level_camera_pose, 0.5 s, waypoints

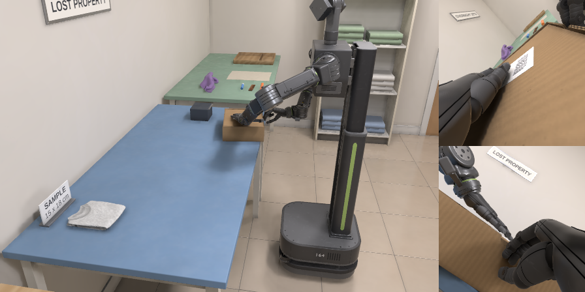R 252 761 1951, -74 66 -10, -67 -74 4, 11, tips 13 27 105, 20 51 105, 6 50 105, -8 33 56, -18 32 50. L 113 779 1899, -9 92 39, 20 40 -90, 24, tips 47 -87 62, 22 -120 82, 3 -129 86, -15 -121 82, -33 -103 72. Base. Camera 821, 0 42 91, 100 1 0
R563690738426566490433426504011t500500500i500500500m500500500r500500500l500500500 L528695725491592539520540410024t500500500i500500500m500500500r500500500l500500500 B500500500

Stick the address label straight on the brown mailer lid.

R560690736426566492433426505012t500499500m500504501 L528695725492592538520539410023t501500500i501499499m502503502r500499499
